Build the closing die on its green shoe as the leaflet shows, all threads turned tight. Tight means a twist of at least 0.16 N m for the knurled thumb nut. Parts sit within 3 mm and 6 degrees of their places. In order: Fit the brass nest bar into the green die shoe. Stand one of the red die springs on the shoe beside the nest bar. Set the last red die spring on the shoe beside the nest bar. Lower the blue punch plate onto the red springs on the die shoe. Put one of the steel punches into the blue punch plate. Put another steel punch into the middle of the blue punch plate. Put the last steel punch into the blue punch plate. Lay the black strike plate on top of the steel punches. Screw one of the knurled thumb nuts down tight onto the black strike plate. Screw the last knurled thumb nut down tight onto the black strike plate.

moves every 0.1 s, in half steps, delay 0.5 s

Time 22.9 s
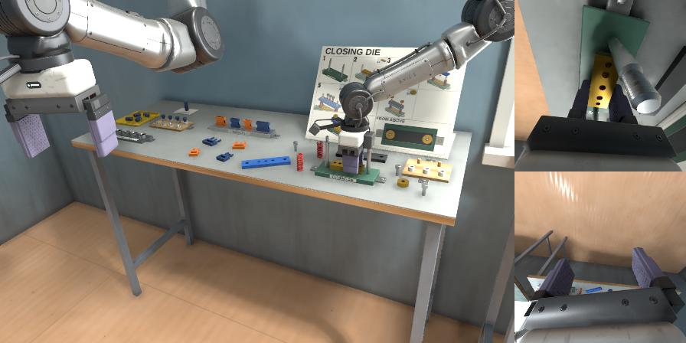C529 R435553367500600500401500516094e468532438 L554625472500600500549500587032e624536468

hold
hold
hold
hold
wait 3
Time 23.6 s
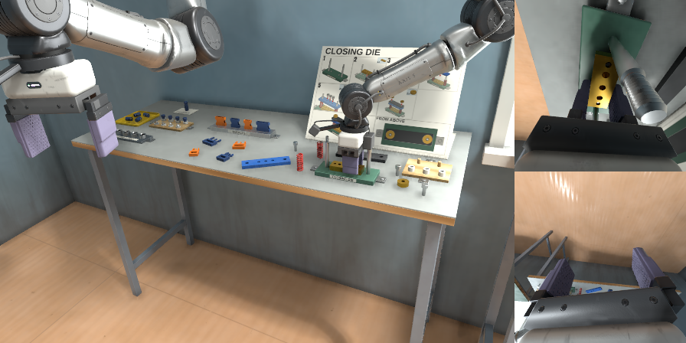C529 R436553367500600500401500516094e468532438 L554625472500600500549500587033e624536468

L500484500
L500464500
L500436502
L496414509500500500497
L487408526
L476416546500500500497
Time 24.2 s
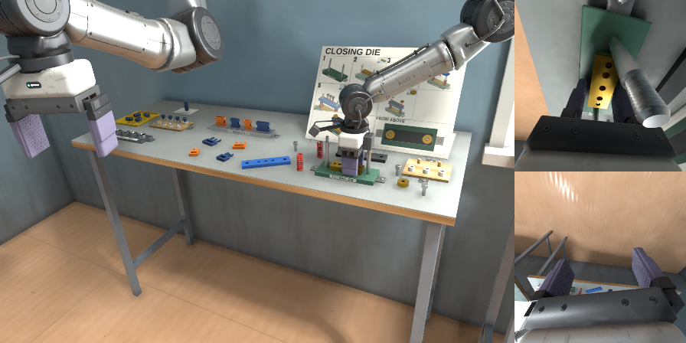C529 R435553367500600500401500516094e468532438 L554625472500600500549500587043e624536468

L461448570
L451482588
L446510595
L449524592
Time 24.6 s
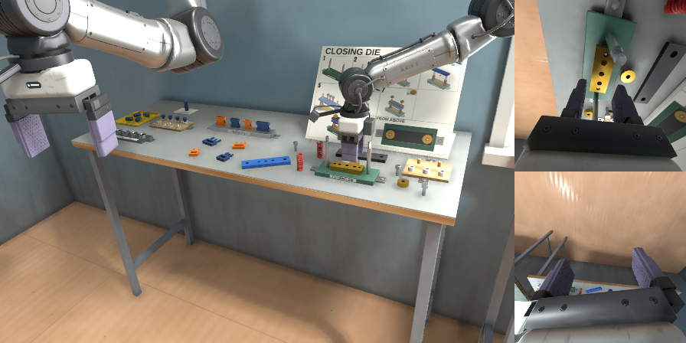C529 R436553367500600500401500516094e468532438 L554610474500600500549500587042e629532469

L458534575e447522540
L470538559
L483534533
L492526517
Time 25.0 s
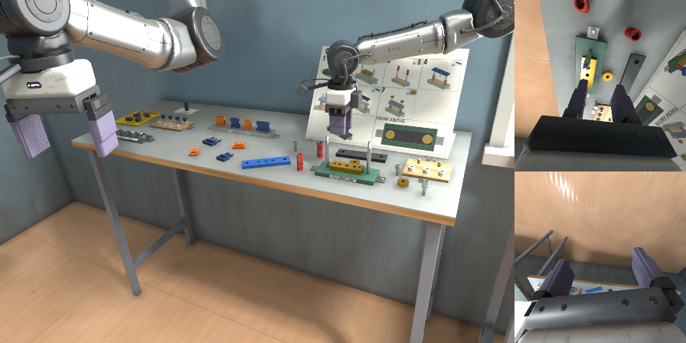C529 R435553367500600500401500516094e468532438 L545602489500600500549500587040e622536479

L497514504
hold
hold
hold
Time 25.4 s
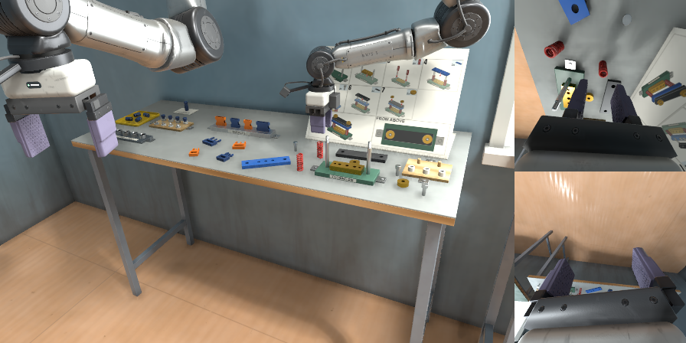C529 R435553367500600500401500516094e468531438 L537609503500600500548500587040e613540486

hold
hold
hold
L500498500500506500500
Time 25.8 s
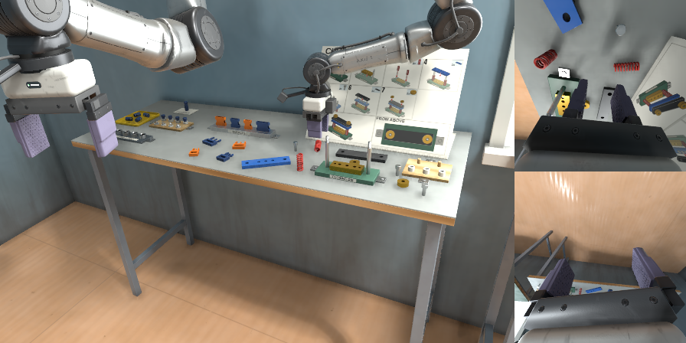C529 R435553367500600500401500516094e468532438 L536611504500600500549500587040e612540486

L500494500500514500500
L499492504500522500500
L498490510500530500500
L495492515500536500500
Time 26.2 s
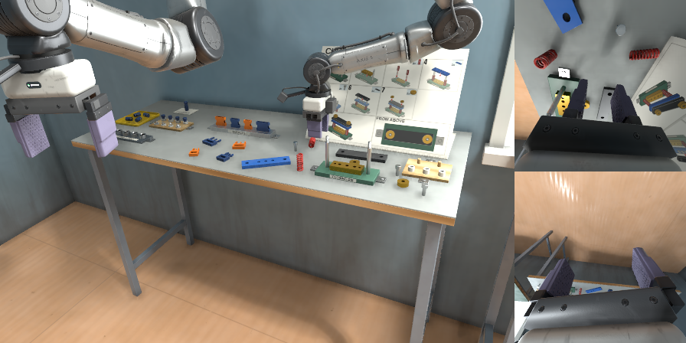C529 R435553367500600500401500516094e468532438 L536611504500600500549500587040e612540486

L495494515500538500500
L496498518500538500500
L496500518500538498500
L494500517500538498500
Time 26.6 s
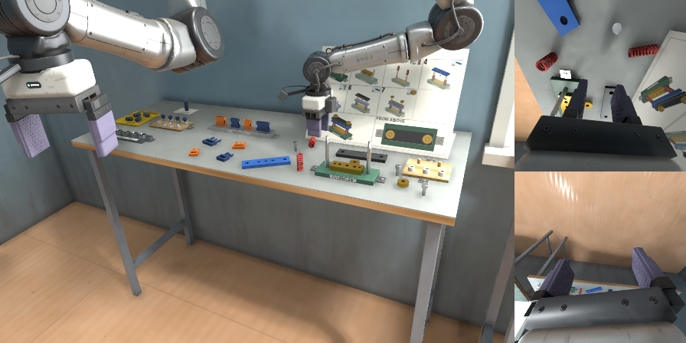C529 R436553367500600500401500516094e468532438 L536610505500600500558500581040e612541484

L494500517500538500500
L496502518500538500500
L496502518500538500500
L494502517502538500500
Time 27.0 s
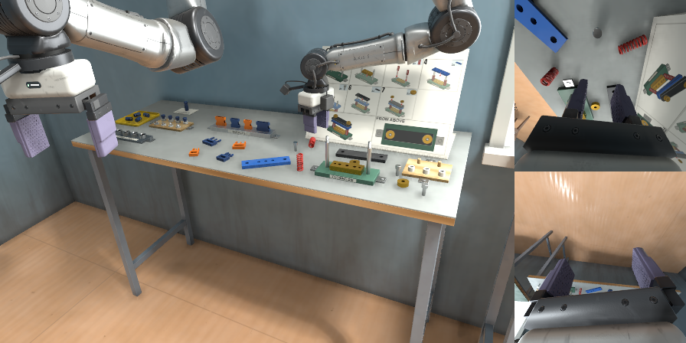C529 R436553367500600500401500516094e468532438 L535609508500600500579500562040e609542481

L495504515500538500500
L497506516500538500500e477508481
L494506517500538500500
L495506515500538500500
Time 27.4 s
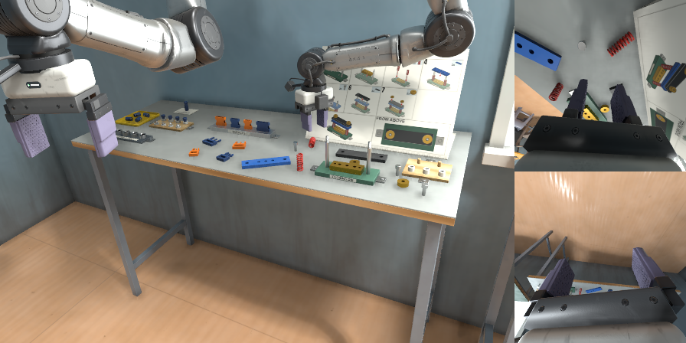C529 R436553367500600500401500516094e468532438 L534609512500600500593500537040e606544478

L497508514500536500500
L498510510500532500500
L496510507500528500500
L499508504500520500500
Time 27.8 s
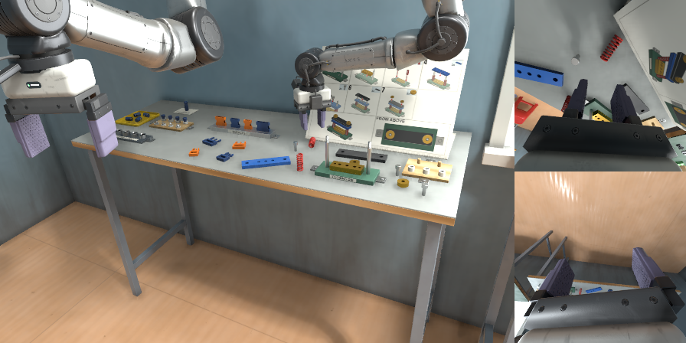C529 R436553367500600500401500516094e468532438 L533610516500600500599500510040e601545475

L500506502502512500500
hold
hold
hold
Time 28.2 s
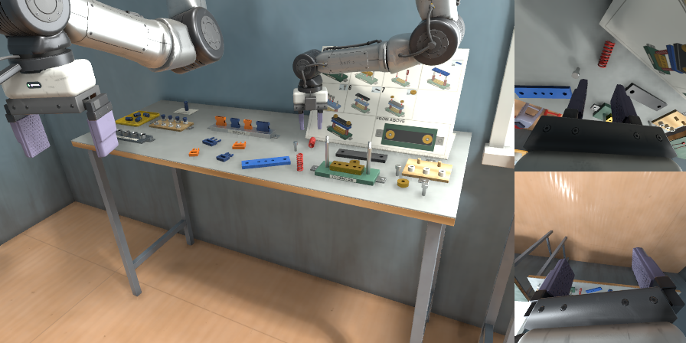C529 R436553367500600500401500516094e468532438 L532612518500600499599500485040e597546473

hold
hold
hold
hold
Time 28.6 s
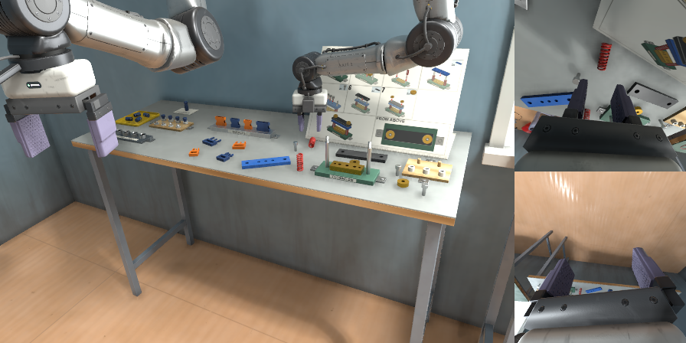C529 R435553367500600500401500516094e468532438 L532613519500600500597500477040e596546472

L502516502500500500497
L502534502500502500500
L502554502
L502566502
L502556500500500500497
L500534500
L500518498500500500497
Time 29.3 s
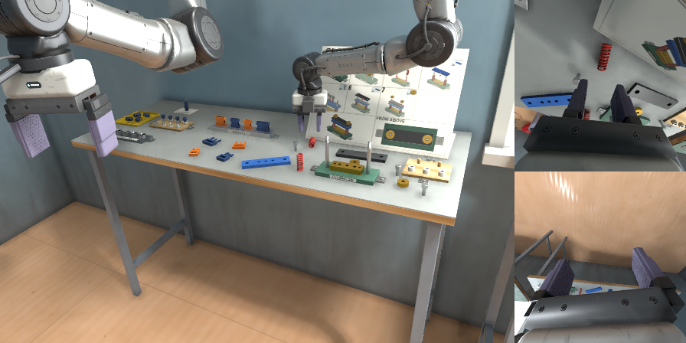C529 R436553367500600500401500516094e468532438 L533615519500600500597500477040e595547472

L500508500
L498504500500500500497
hold
L500502500500500500497
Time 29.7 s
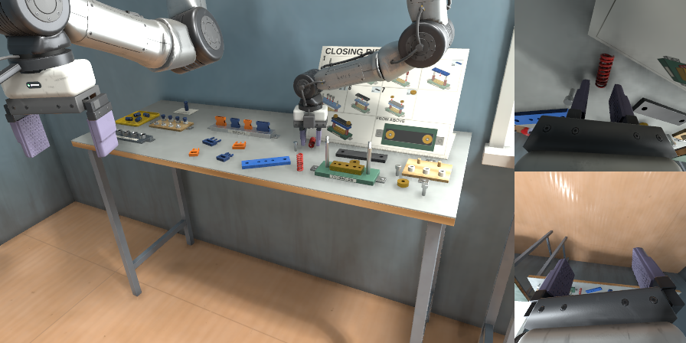C529 R435553367500600500401500516094e468532438 L533627519500600500597500476034e592547474

L500500500
L500500500500500500497
hold
L500500500500500500497
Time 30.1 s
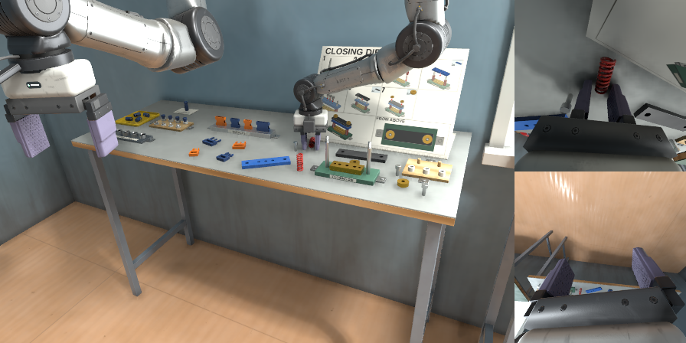C529 R436553367500600500401500516094e468532438 L533629519500600500597500476028e591547474

hold
L500500500500500500497
hold
L500500500500500500497
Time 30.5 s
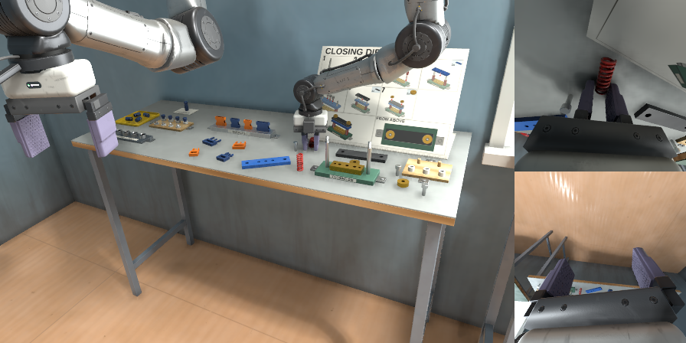C529 R435553367500600500401500516094e468532438 L533629519500600500597500476022e591547474

hold
hold
L500488498498498500500
L501474494494494501500
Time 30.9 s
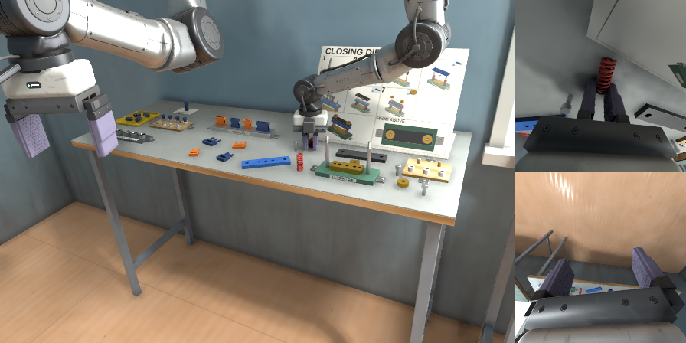C529 R436553367500600500401500516094e468532438 L533629519500600500597500476017e591547474

L504456482489486502500
L506440469483480503500
L511434447479474502500e538492483
L516434432477472503500
L517440416475470501500
L520446410474470499500
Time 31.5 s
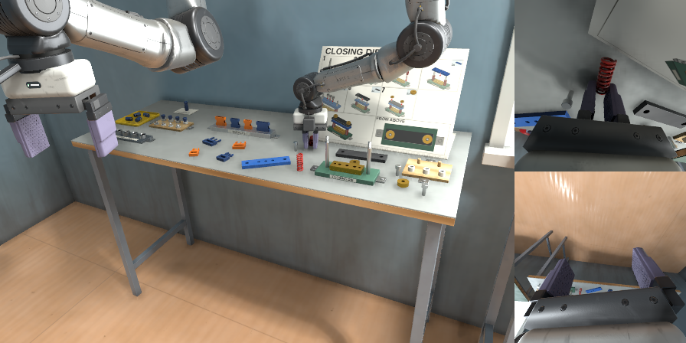C529 R435553367500600500401500516094e468532438 L533625518500600497598500479017e594547474

L521454408474470499500
L521456408474470497500
L523458407475470495500
L521458408475470495500
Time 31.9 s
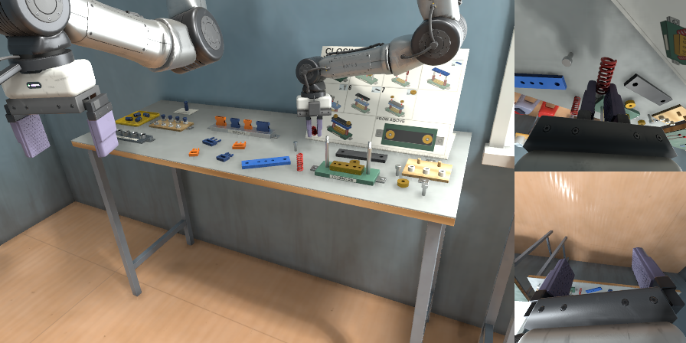C529 R435553367500600500401500516094e468532438 L535612506500598482600500498017e602545470

L522466413477472493500e512492472
L520476422481476494500
L514500440485480493500
L512520464489486494500
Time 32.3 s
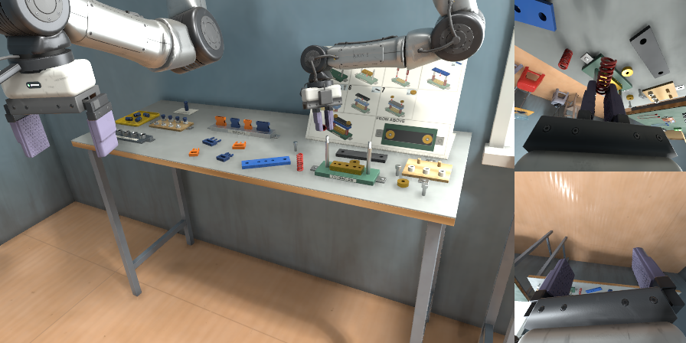C529 R436553367500600500401500516094e468532438 L540602487507594466598500520017e609543466

L505530485493492496500
L501526494
L500516500
hold
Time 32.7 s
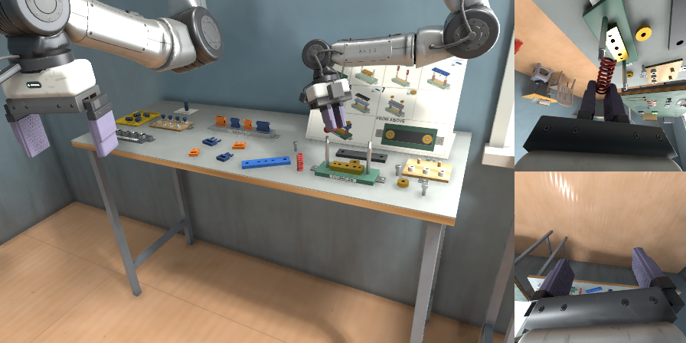C529 R435553366500600500401500516094e468531438 L544595470519587454592500538017e611541462

hold
hold
L497500505
L496500509
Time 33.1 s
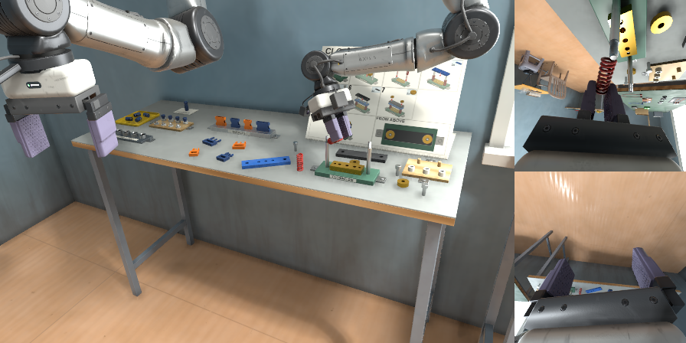C529 R435553367500600500401500516094e468531438 L546601466524584452590500543017e609542462

L496496509
L497492505
L497488505
L496488507
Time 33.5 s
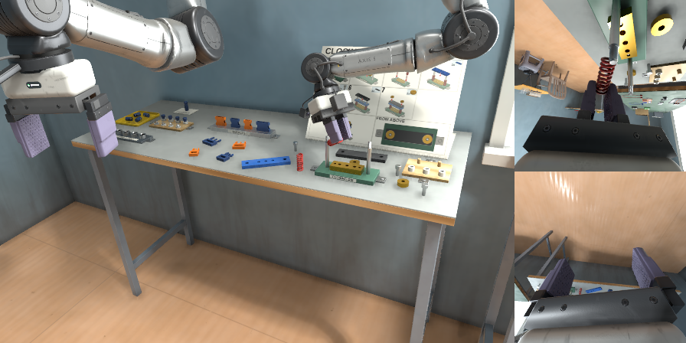C529 R436553367500600500401500516094e468531438 L545601467524584452590500543017e609542462

L496490509504500503500
L496490509507500504500
L494492511513500507500
L494494511519500508500
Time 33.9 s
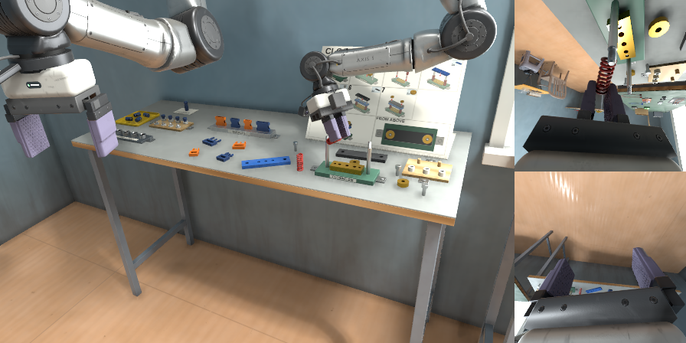C529 R436553366500600500401500516094e468531438 L545600468524584452590500543017e609542463

L493494513524500511500
L493494513524500511500
L496496511524500511500
L496496511524500511500
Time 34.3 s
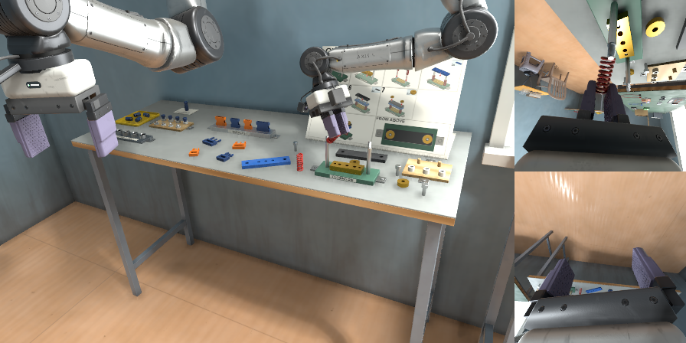C529 R436553366500600500401500516094e468531438 L544598469522587455590500543017e610542463

L495496513524500511500
L495498513524500511500
L495498513522500511500
L493498513522500511500
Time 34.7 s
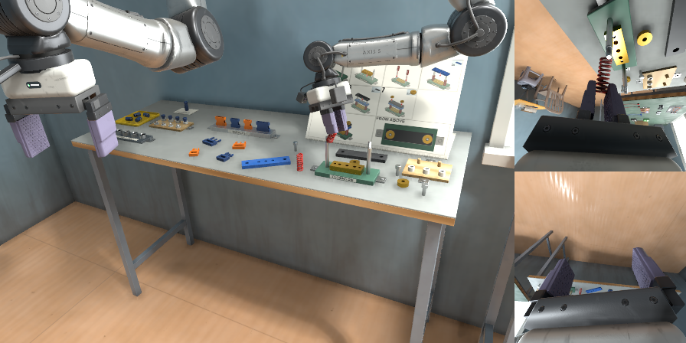C529 R436553366500600500401500516094e468531438 L543597471515594470590499543017e613540462

L490498518524500511500
L490500518522500511500
L495500515515500507500
L499500506
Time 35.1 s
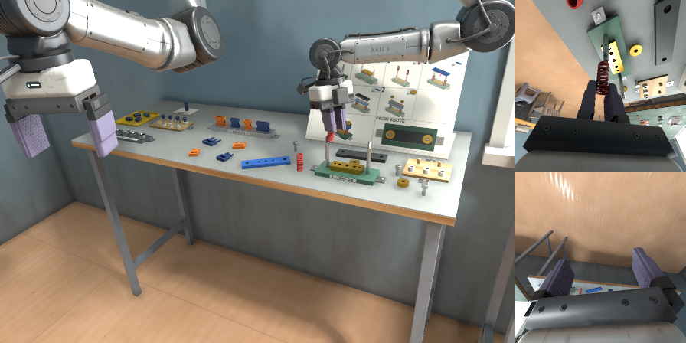C529 R436553366500600500401500516094e468531438 L542596473508599485590499543017e617538460

L502498498
L504496493
L504498491
hold
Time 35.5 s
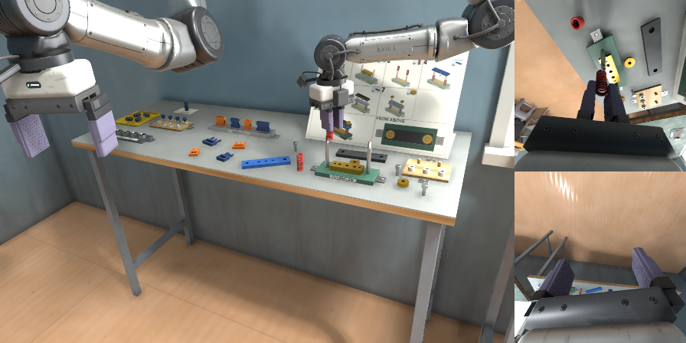C529 R436553366500600500401500516094e468531438 L541596476501600499590500543017e619537459

L500500498
hold
hold
L500488500500500500492
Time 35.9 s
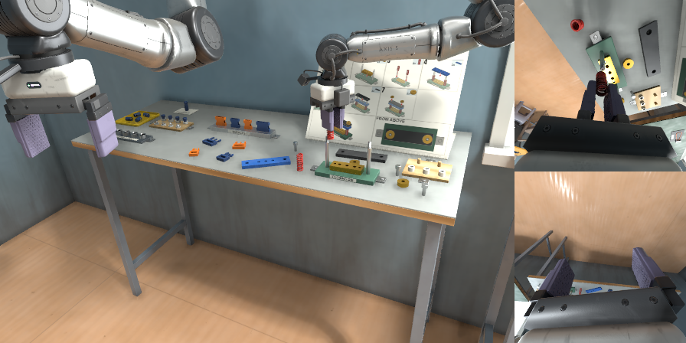C529 R436553367500600500401500516094e468531438 L541596475500600500590499543017e620537458

L500478500500496500492
L502480502500486500492
L501488506502474502500
L500494508502468502500
L500496510502466502500
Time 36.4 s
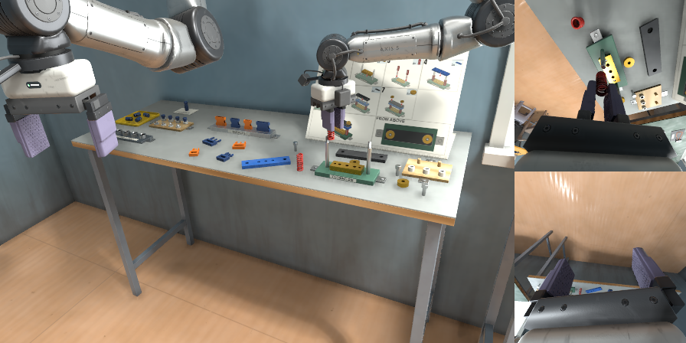C529 R435553367500600500401500516094e468531438 L541595475500600500590499543017e620536458

L498498510502466502500
L498500512502464502500
L500500510502464502500
L500500510502466500500
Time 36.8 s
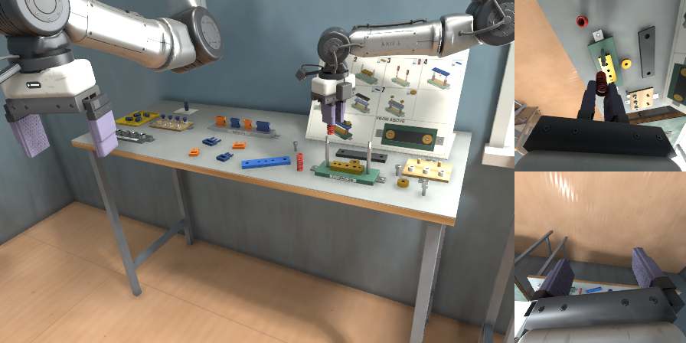C529 R436553367500600500401500516094e468531438 L542592476499600501582500557017e622536462

L500502508502472500500
L499506506502476502500
L500508502500484502500
L500506500500492500500
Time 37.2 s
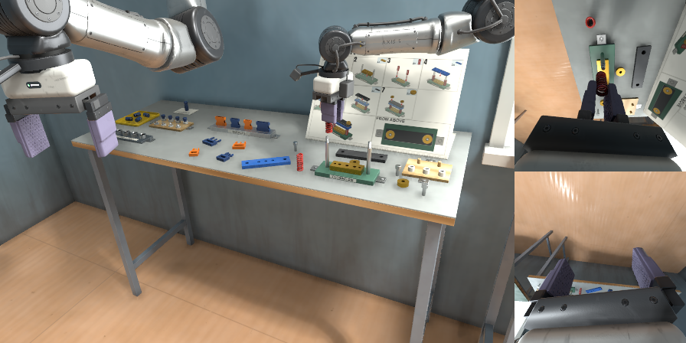C529 R435553367500600500401500516094e468531438 L541592478497600502565500576016e623536468

L498504500
hold
hold
hold
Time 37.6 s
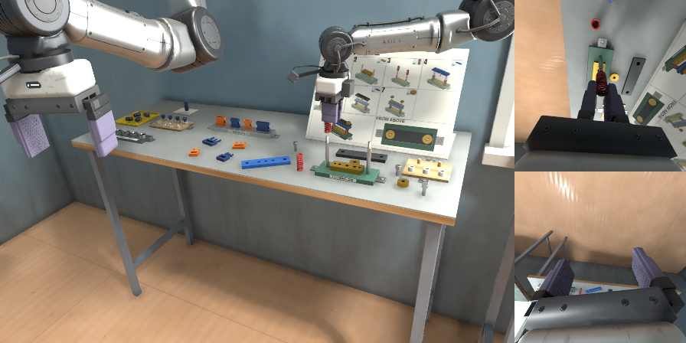C529 R436553367500600500401500516094e468531438 L541593480496600502550500586016e624536473

hold
hold
hold
L500504502498500498500
L497508504497498495500e490506498
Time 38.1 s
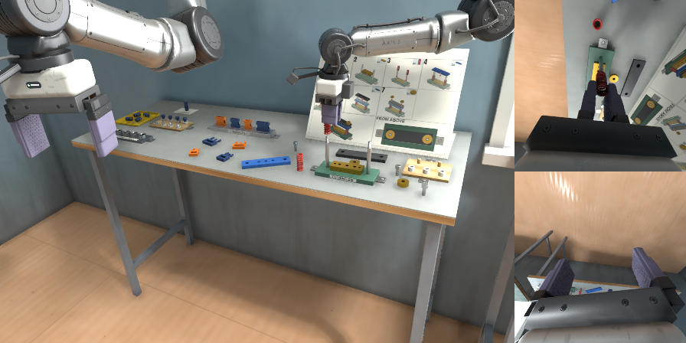C529 R435553367500600500401500516094e468531438 L541593480496600502549500587016e624536473

L497510504
L500508500498500498500
L500508500
L500506500
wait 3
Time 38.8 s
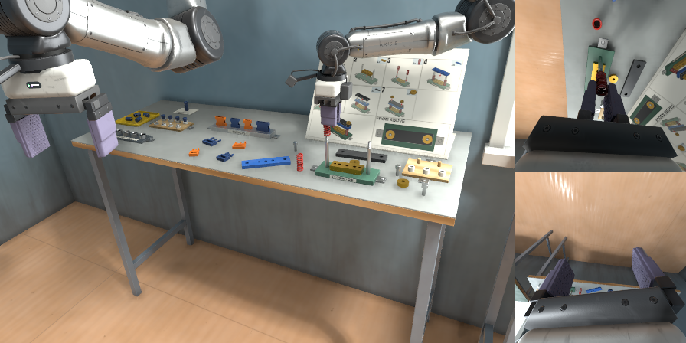C529 R435553367500600500401500516094e468531438 L541595480499600501549500587016e622537472

hold
L500516500
L500536500
L500554500
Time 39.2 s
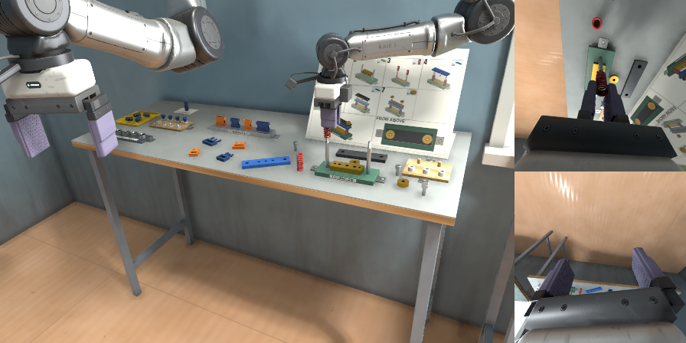C529 R436553367500600500401500516094e468531438 L541596480499600501549500587016e622537472

L500564500
L500566500
L498562502
L498548502
L498530502
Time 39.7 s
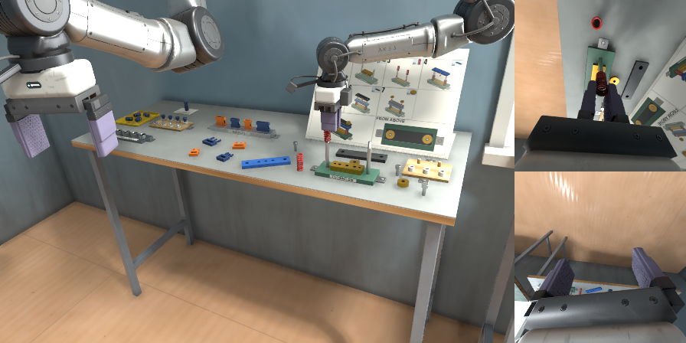C529 R436553367500600500401500516094e468531438 L541601480499600501549500587016e620537473

L498516502
L498508502
hold
L496502501
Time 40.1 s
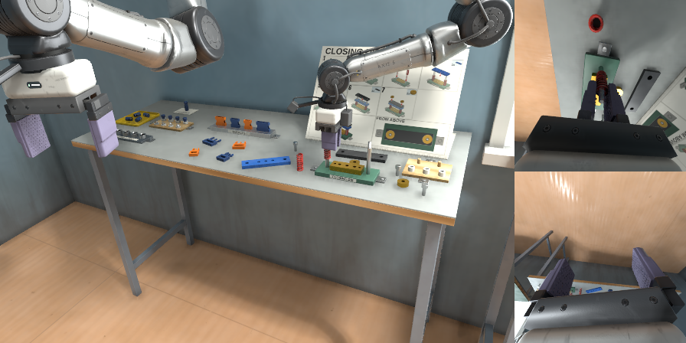C529 R436553366500600500401500516094e468531438 L541614480499600501549500587016e617539473

hold
hold
L496502501500500500512
hold
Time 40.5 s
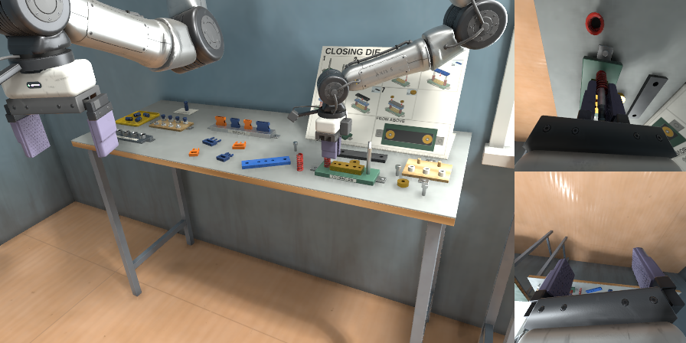C529 R436553367500600500401500516094e468531438 L541617480499600501549500587016e617539473

hold
L498502502
hold
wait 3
L500484500
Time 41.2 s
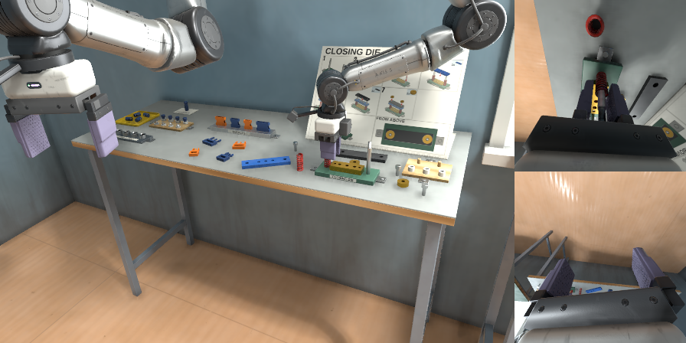C529 R435553367500600500401500516094e468531438 L540618480499600501549500587028e616540473

L500466500
L500442500
L502426500
L500430500
L496448499500500500513
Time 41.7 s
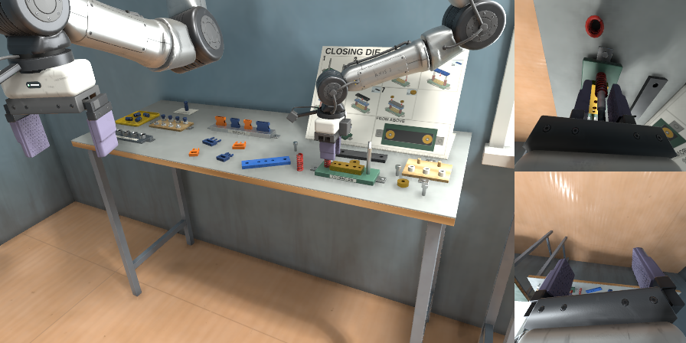C529 R435553367500600500401500516094e468531438 L541617480499600501549500587028e617539473

L479476504
L459500512
L432520523498500500500
L415530526
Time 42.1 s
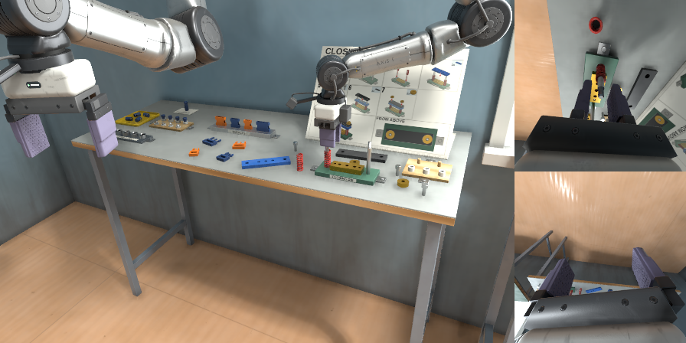C529 R436553367500600500401500516094e468531438 L541604480499600501549500587028e620537473

L419538524500500498500
L439542518500500498500
L467536510
L487526503
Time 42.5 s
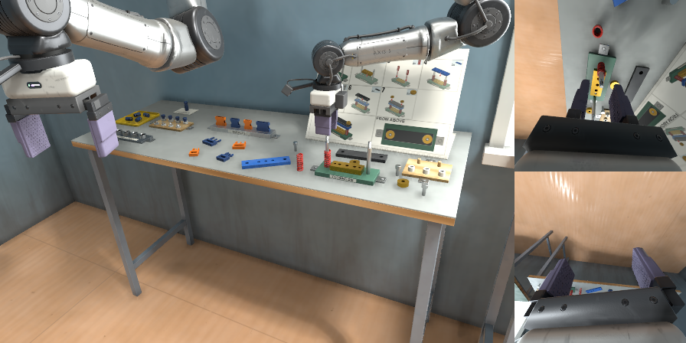C529 R436553367500600500401500516094e468531438 L535601482499600501549500587041e613541475

L498514502
L500504500
hold
hold
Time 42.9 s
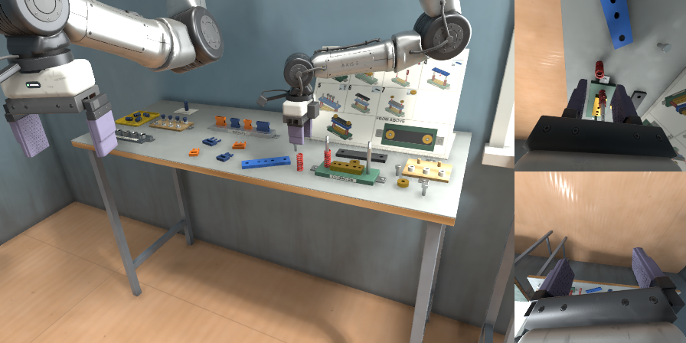C529 R435553367500600500401500516094e468531438 L520609486500600500549500587041e599545478

hold
hold
hold
L500510500500500500490
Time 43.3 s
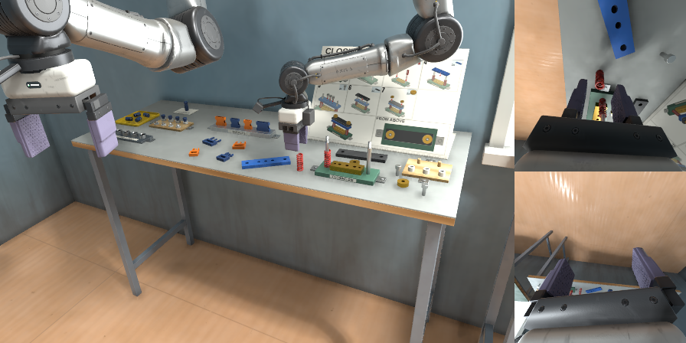C529 R435553367500600500401500516094e468531438 L519611486500600500549500587041e598546478

L502520500
L502530500
L500534500
L498530500e489504492
L500520500
L500510498
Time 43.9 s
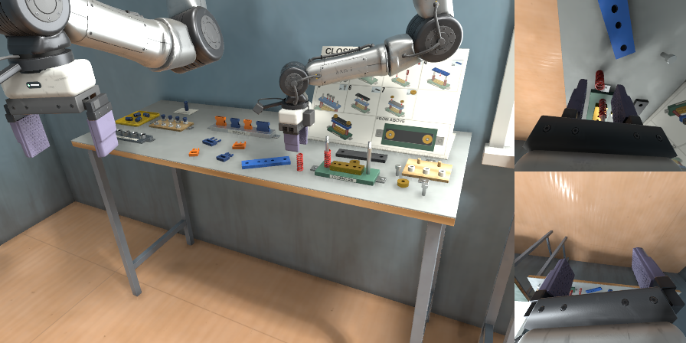C529 R435553367500600500401500516094e468531438 L519613486500600500549500587040e598546478

L500506500500500500469
hold
L500502500
L502502500
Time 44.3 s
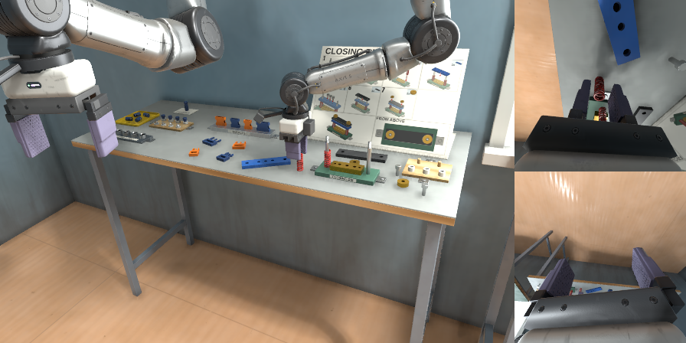C529 R435553367500600500401500516094e468532438 L519619486500600500549500587031e596546477

hold
hold
hold
hold
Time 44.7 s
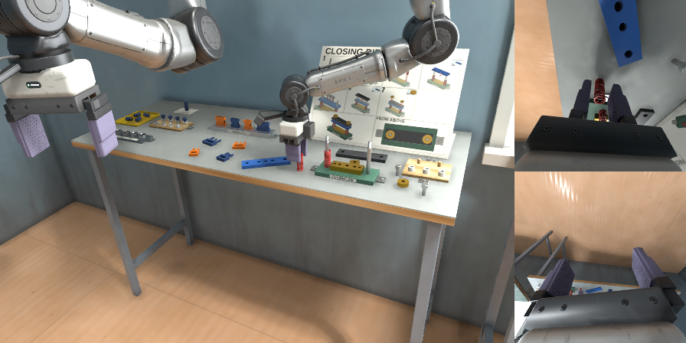C529 R435553367500600500401500516094e468532438 L519620486500600500549500587021e596546477

hold
L500486500
L502468500
L505440497
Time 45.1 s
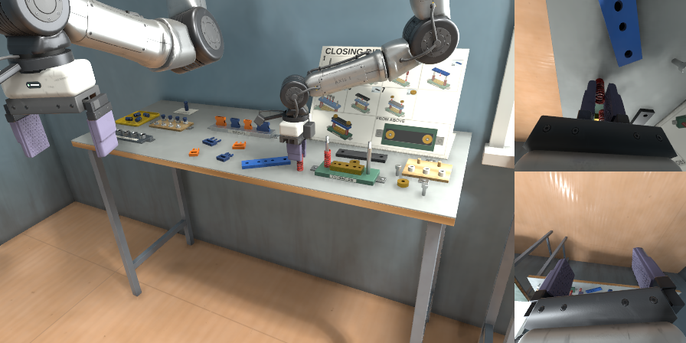C529 R435553367500600500401500516094e468532438 L519620486500600500549500587017e596546477

L511420494
L527410487
L545412481
L563426472
L576442467
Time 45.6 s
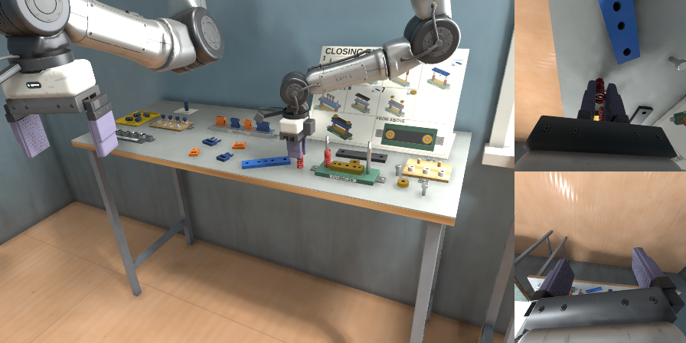C529 R435553367500600500401500516094e468532438 L520616486500600500549500587016e598546477

L587460463
L594474460
L596484458
L592490460
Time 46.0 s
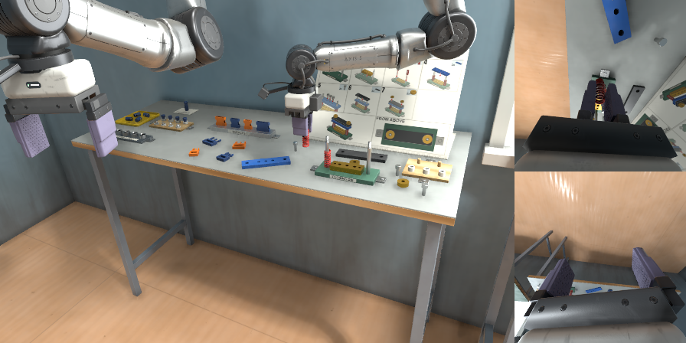C529 R435553367500600500401500516094e468532438 L526597483500600500549500587016e610542476

L579502465
L561514472
L534522484
L513522495
